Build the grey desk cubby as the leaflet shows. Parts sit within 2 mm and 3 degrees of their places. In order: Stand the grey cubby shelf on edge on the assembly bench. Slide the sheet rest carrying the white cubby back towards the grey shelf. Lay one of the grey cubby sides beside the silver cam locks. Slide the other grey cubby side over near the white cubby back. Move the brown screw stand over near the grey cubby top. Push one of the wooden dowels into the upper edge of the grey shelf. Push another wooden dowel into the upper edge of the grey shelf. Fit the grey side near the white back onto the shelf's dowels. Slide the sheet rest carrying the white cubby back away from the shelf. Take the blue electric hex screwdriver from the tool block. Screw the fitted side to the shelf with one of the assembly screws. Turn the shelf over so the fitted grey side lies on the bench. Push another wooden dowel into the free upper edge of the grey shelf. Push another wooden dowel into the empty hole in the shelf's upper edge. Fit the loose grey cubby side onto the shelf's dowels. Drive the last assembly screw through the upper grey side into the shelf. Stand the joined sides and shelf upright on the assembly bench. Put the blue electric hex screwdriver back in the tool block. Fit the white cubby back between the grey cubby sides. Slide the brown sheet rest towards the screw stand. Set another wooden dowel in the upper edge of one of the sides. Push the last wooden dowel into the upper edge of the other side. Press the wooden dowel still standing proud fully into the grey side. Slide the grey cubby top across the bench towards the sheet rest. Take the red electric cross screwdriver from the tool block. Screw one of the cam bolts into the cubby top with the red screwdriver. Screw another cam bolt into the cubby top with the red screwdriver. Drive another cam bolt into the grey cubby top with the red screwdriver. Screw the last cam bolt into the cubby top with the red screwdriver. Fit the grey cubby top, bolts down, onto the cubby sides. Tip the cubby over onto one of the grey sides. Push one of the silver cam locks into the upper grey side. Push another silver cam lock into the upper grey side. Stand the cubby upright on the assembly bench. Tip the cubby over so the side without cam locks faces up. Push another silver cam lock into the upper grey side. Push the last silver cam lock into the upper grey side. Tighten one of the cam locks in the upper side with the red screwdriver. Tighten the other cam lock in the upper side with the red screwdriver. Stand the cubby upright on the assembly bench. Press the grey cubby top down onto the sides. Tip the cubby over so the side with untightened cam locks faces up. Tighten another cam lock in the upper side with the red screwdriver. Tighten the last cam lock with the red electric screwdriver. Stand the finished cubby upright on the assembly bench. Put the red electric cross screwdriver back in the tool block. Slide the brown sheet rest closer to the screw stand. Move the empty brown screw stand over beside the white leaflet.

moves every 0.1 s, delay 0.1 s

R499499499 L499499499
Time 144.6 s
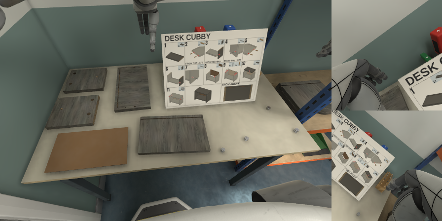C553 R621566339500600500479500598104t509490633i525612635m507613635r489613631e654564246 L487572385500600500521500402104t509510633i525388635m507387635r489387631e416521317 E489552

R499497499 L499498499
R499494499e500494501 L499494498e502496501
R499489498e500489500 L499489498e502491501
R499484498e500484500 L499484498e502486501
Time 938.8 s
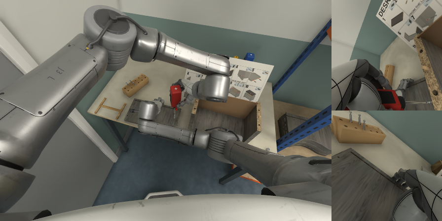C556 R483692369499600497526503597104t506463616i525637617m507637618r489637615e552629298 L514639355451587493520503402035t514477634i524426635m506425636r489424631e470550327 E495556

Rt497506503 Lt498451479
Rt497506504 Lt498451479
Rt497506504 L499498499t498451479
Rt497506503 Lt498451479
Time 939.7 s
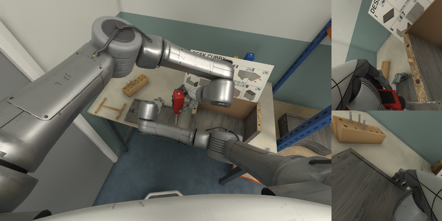C556 R483692369499600497525503597104t506463616i525637617m507636618r488636615e552629298 L516641350449585488521499402035t514477634i524426635m506425636r489424631e471554326 E495556

Rt497506503 Lt498451479
Rt497506503 Lt498451479
Rt497506503r500498501 L499498498t498451479
Rt497505503 L499503496t498451479e497509500
Rt497505503 L499508494t498451479e493517500
Rt497505503 L499509494500500499500t498451479e493519500
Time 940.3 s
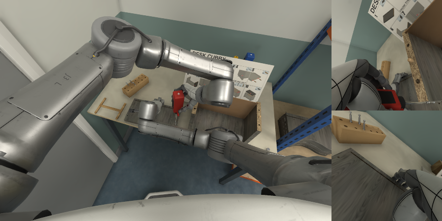C556 R483692369499600497525503597104t506463616i525637617m507636618r488636615e552629298 L515642350449585488521499402035t514477634i524426635m506425636r489424631e471555326 E495556

Rt497506503 L499505497t498451479e496515499
Rt497506503 Lt497451479e497511499
Rt497506503 L500501499t497451479
Rt497505503 L499500499t497451479
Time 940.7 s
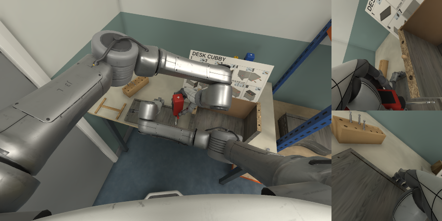C556 R483692369499600497526503597104t506463616i525637617m507636618r488636615e552629298 L516645349450586488521499402035t514477634i524426635m506425636r489424631e469562326 E495556

Rt497505503 Lt497451479
Rt497505503 Lt497451479
Rt497505503 Lt497451480
Rt497506503 Lt497451480
Rt497506503 Lt497451479
Rt497506503 L500499499500499501500t497451479
Rt497505503 L500500499t497451479
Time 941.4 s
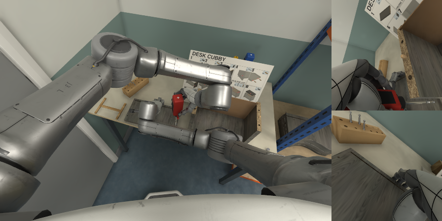C556 R483692369499600497526503597104t506463616i525637617m507636618r488636615e552629298 L515646349450586488521499402036t514477634i524426635m506425636r489425631e468562326 E495556

Rt497505503 L500501499t497451479
Rt497505503 L499501499t497451479
Rt497505503 Lt497451479
Rt497506503 L499500499t497451479
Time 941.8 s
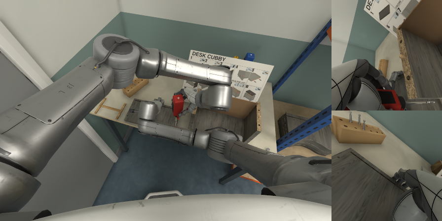C556 R483692369499600497526503597104t506463616i525637617m507636618r488636615e552629298 L515646349449585488522499402036t514477634i524426635m506425636r489425631e469563325 E495556

Rt497506503 Lt497451479
Rt497505503 Lt497451479
Rt497505503 L499499499t497451479
Rt497505503 Lt497451479
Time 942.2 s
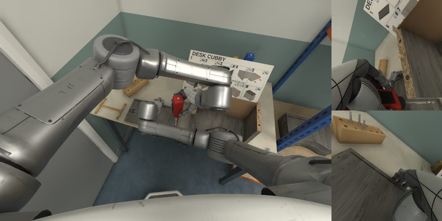C556 R483692369499600497526503597104t506463616i525637617m507636618r488636615e552629298 L515647349449585488522499402036t514477634i524426635m506425636r489425631e469563325 E495556

Rt497505503 Lt497451479
Rt497506503 Lt497451479
Rt497506503 Lt497451479
Rt497506503 Lt497451479
Rt497505503 Lt497451479
Rt496505503 L500499499t497451479
Rt496505503 L500499500500501499500t497451479
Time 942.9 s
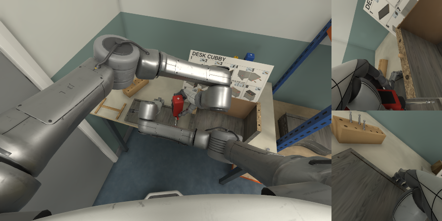C556 R483692369499600497526503597104t506463616i525637617m507636618r488636615e552629298 L515647349449585488522499402036t514477634i524426635m506425636r489425631e469563325 E495556

Rt497505503 L500500499t497451479
Rt497506503 Lt497451479
Rt497506503 Lt497451479
Rt497506503 L499501499t497451479
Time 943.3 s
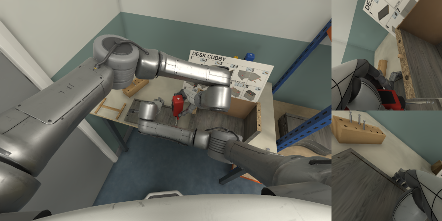C556 R483692369499600498526503597104t506463616i525637617m507636618r488636615e552629298 L516647349450586488521499402036t514477634i524426635m506425635r489425631e469563325 E495556

Rt497505503 Lt497451479
Rt496505503 L499502499t497451479i498528489
Rt496505503 Lt497451479
Rt497505503 Lt497451479e498509499
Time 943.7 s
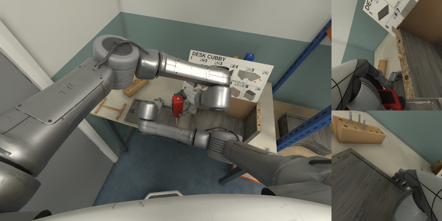C556 R483692369499600497526503597104t506463616i525637617m507636618r488636615e552629298 L516648349450586488521499402035t514477634i525426635m506425635r489425631e469563326 E495556

Rt497506503 L499502499t497451479i495526490m500516494
Rt497506503 Lt497451479i495526490e496512499
Rt497506503 Lt497451479
Rt496505503 Lt497451479i497527489
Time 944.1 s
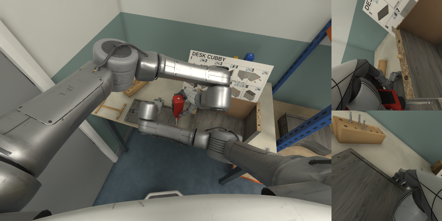C556 R483692369499600498526503597104t506463616i525637617m507636618r488636615e552629298 L516648350450586488521499402035t514477634i525426635m506425635r489424631e468566325 E495556

Rt496505503 Lt497451479
Rt496505503 Lt497451479
Rt496506503 Lt497451479
Rt497506503 Lt497451479i495526490
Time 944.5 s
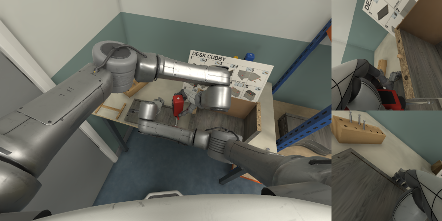C556 R483692369499600498526503597104t506463616i525637617m507636618r488636615e552629298 L516648350450586488521498402035t514478634i527427635m507425635r489424631e468567325 E495556

Rt497506503 Lt497451479
Rt496505503 Lt498450479
Rt496505503 Lt498451479i497527489
Rt496505503 Lt498451479
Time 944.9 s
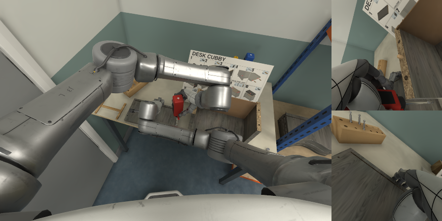C556 R483692369499600497526503597104t506463616i525637617m507636618r488636615e552629298 L516647350450586488521498402035t514477634i525427635m506425635r489424631e468567325 E495556

Rt496505503 Lt498451479
Rt496506503 Lt498451479i496526490
Rt497506503 Lt498450479
Rt497506503 Lt498450479
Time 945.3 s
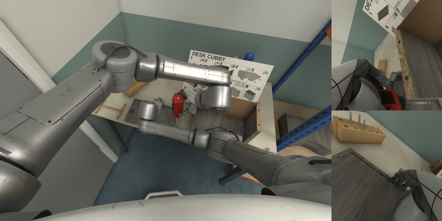C556 R483692369499600498526503597104t506463616i525637617m507636618r488636615e552629298 L516647350450586488521498402035t514478634i527427635m507425635r489424631e468567325 E495556

Rt496505503 L498502499t498450479
Rt496505503 L498497499t498450479
Rt496505503 L497492501t498450479e501492502
Rt496506503 L499487503t498450479i495527490e503483503
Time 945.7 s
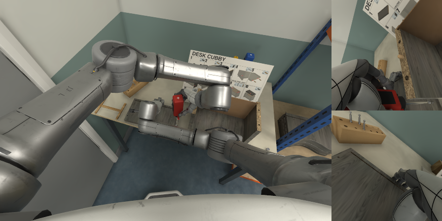C556 R483692369499600497526503597104t506463616i525637617m507636618r488636615e551629298 L516647349450586488521498402035t514478634i527427635m507425635r489424631e467566326 E495556

Rt497506504 L500485504t498450479
Rt497506504 L501489502501499500500t498450479i496527489
Rt497506504 Lt498451479
Rt497506504 Lt498451479
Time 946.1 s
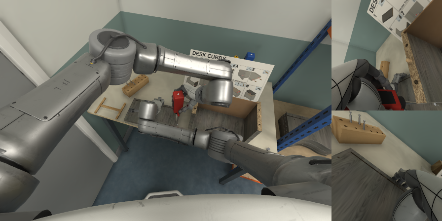C556 R483691369499600498526503597104t506462616i525637617m507636618r488636615e552629298 L516642351450586488521499402035t514477634i526426635m507425635r489424631e468560326 E495556

Rt497506504 Lt498450479
Rt497506504e496493499 L501500498500500501500t498453481i495525490m499515494r500507498
Rt497506504 L507502494501500504500t497455483i495524491m499514495
Rt497506504 L513505490502500507500t497456484
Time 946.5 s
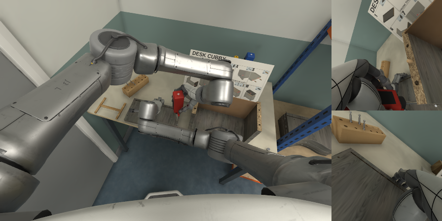C556 R483692369499600497526503597104t506462616i525637617m507636618r488636615e552629298 L516643351450586488522499402035t514478634i527427635m507425635r489424631e469561326 E495556

Rt497506504 L515506489502500508500t496457484i496523491m500513495r500506498
Rt497506504 L513504491502500506500t496458485i497523492e520513489
Rt497506504 L506503495t496458485e507514494
Rt497506504 L500502497501500501500t496459485r501505499e500511497
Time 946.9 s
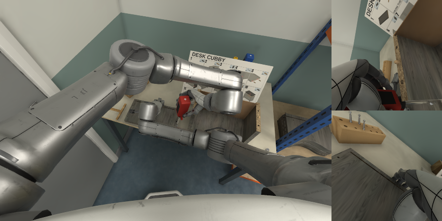C556 R483693369499600498526503597104t506462616i525637617m507636618r488636615e551629298 L521646348442581490522504403036t514478634i525427635m506425635r489425631e479565321 E495556

Rt497506504 Lt496459485i497522492
Rt497507504 Lt496459486m500512496
Rt497507504r501498501 Lt496459486r500505499
Rt497507504 Lt496459486
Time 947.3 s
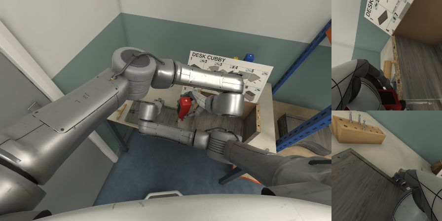C556 R483693369499600498526503597104t506462616i525637617m507636618r488636615e551629298 L521647347441580491522505403036t514478634i526427635m506425635r490424631e479568320 E495556

Rt497506504 L498499499500500499500t496459486
Rt497506504 L495499497501499497500t496459486
Rt497506504r500498501 L493499495501499496500t496459486
Rt497506504 L495499496t496459486
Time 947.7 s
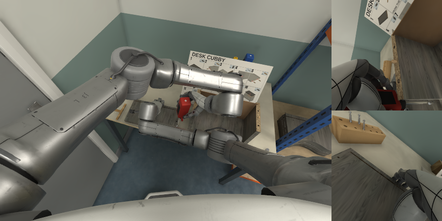C556 R483693369499600498526503597104t506462616i525637617m507636618r489636615e551629298 L521647347442581491522505403036t514478634i527427635m506425635r490424631e478568321 E495556

Rt497506504 L497500498t496459486
Rt497507504 L499500499t496459486
Rt497507504 L500500499t497459486
Rt497507504 L500500499t497459486
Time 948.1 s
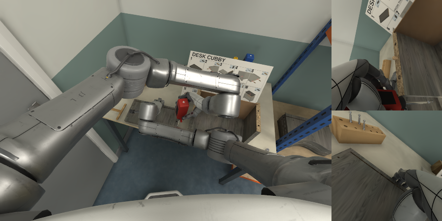C556 R483693369499600498526503597104t506462616i525637617m507636618r489636615e551629298 L520648346444583491523505403036t514478634i527427635m506425635r490424631e476568322 E495556

Rt497506504 L499500499t497459486
Rt497506504 L499500499t497459486
Rt497506504 L499500500t497459486
Rt497507504 L499500499t497459486
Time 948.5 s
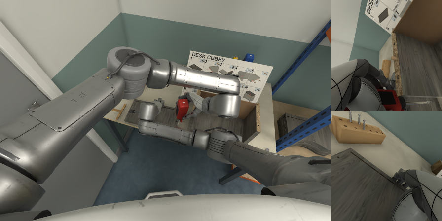C556 R483693369499600497526503597104t506462616i525637617m507636618r489636615e551629298 L520649346444582491523505403036t514478634i527427635m506425635r490424631e476569322 E495556

Rt497507504 L499500499t497459486
Rt497507504 Lt497459486
Rt497506504 Lt497459486
Rt497506504 L498499500t497459486
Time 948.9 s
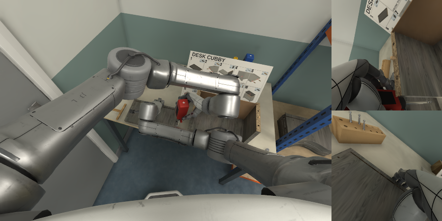C556 R483693369499600497526503597104t506463616i525637617m507636618r489636615e551629298 L520649346444582491523505403036t514478634i527427635m506425635r490424631e476569322 E495556

Rt497506504 L497498501500500499500t497459486
Rt497507504 L496497501499501499500t497459486
Rt497507504 L495497501499501498500t498459486i496522492
Rt497507505 L495498502499500498500t498459486
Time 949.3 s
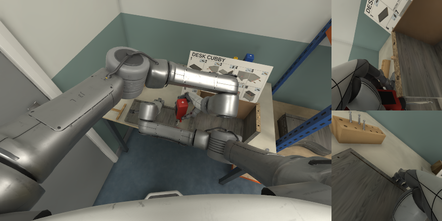C556 R483693369499600498526503597104t506462616i525637617m507636618r489636615e551629298 L519649347445583491523504403036t514478634i527427635m506425635r490424631e475569322 E495556

Rt497507504 L495498502499500498500t498459486
Rt497507504 L495498502498500499500t498459486
Rt497507504 L495497502498501499500t498459486
Rt497507504 L495498502499500498500t498459486
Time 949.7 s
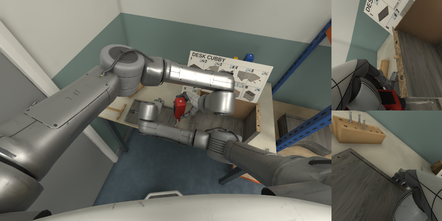C556 R483693369499600498526503597104t506463616i525637617m507636618r489636615e551629298 L517649348447584490522502403036t514478634i526427635m506425635r490424631e472568323 E495556

Rt497507504 L496498502499500498500t498459486
Rt497507504 L496498501t498459486
Rt497507504 L497498501499501499500t498459486
Rt497507504 L498498500t498459486
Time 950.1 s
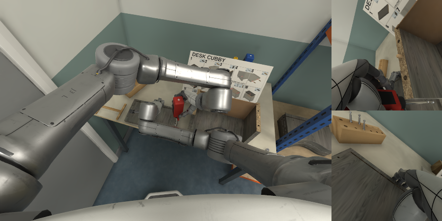C556 R483693369499600497526503597104t506463616i525637617m507636618r489636615e551629298 L516649349449585488522500402036t514478634i526427635m506425635r490424631e469567324 E495556

Rt497507504 Lt498459486
Rt497507504 Lt498459486
Rt497507504 Lt498459486
Rt497507504r500499501 Lt498459486
Rt497507504 Lt498459486
Rt497507504 Lt498459486
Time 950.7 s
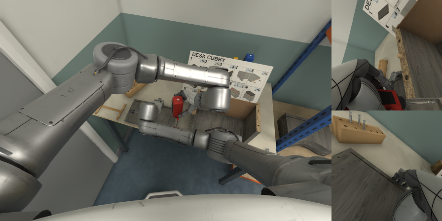C556 R483693369499600497526503597104t506463616i525637617m507636618r489636615e551629298 L515649349449585488521499402036t514478634i526427635m506425635r490424631e468567325 E495556

Rt497507504r500498501 L499497499t498459486
Rt497507504 L499496499t498459486
Rt497507504 L500495499t499459486
Rt497507504 L500495499t499459486
Rt497507504 L499495499t499459486
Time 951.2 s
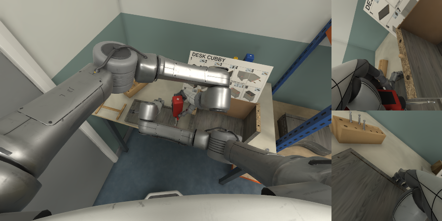C556 R483693369499600497526503597104t506463616i525637617m507636618r489636615e551629298 L515648349449585488521499402036t514478634i526427635m506425635r490424631e468567325 E495556

Rt497507504 L498495500t499459486
Rt498507504 L498495499t499459486
Rt498507504 L498496499t499459486e501495501
Rt498507504i501499501 Lt499459486
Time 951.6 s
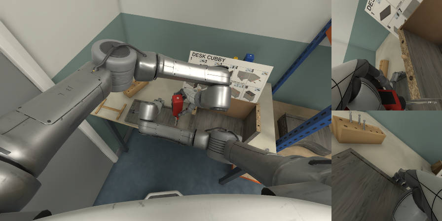C556 R483693369499600497526503597104t506463616i525637617m507636618r489636615e551629298 L515647350449585488521499402036t514478634i526427635m506425635r490424631e467566325 E495556

Rt497507504 Lt499459486
Rt497506504 Lt499459486
Rt498506504 Lt499459486
Rt498506504i500499501 L499498499t499459486
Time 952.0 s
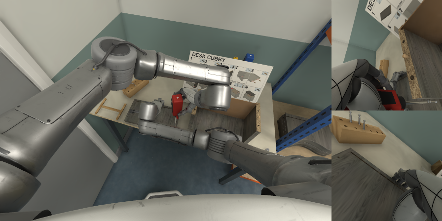C556 R483693369499600497526503597104t506463616i526637617m507636618r489636615e551629298 L515646350449585488521499402036t514478634i526427635m506425635r490424631e468565326 E495556

Rt498507505 L499498500t499459486
Rt498507505 L498499501500500501500t499459486
Rt498507505 L498500501t499459486
Rt498507505 L499500500t499459486
Rt498507505 L500500499t499459486
